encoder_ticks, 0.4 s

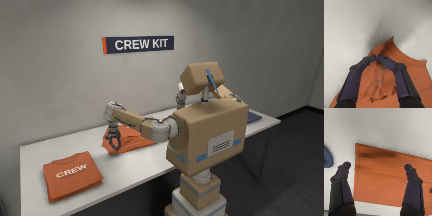R joints 112 15 -119 80 -71 23 54, 459 -198 901, -1 -1 -100, -17 99 0, 126, tips 0 -75 146, 0 74 147. L joints 102 31 -118 66 -72 17 -19, 483 352 845, 0 0 -100, 82 57 -1, 0, tips 0 6 147, 0 -9 148. Torso joints 455. Base. Camera -691 743 1633, 77 -51 -37, -55 -84 1
3321,2215,699,2954,1244,2310,2664,126,0,-75,146,0,74,147,3207,2399,703,2799,1228,2243,1829,0,0,6,147,0,-9,148,455,0,0,2048

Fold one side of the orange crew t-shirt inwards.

3321,2215,698,2954,1244,2310,2664,126,0,-75,146,0,74,147,3235,2486,706,2946,1230,2199,1777,0,0,-25,127,0,35,116,455,0,0,2048
